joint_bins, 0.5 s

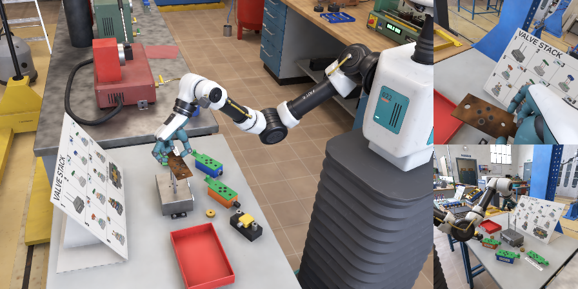R joints 36 24 99 37 -94 16, 571 -297 1035, 0 30 -95, 100 -1 -1, 26, tips 17 19 108, 17 74 108, 6 45 63, -11 43 56, -22 42 51. Torso joints 382. Base. Camera 906 539 1725, -41 -71 -58, -88 48 2

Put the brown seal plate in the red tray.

117 70 117 76 142 107 29 128 128 128 128 128 128 128 128 128 128 128 128 128 128 128 128 128 128 128
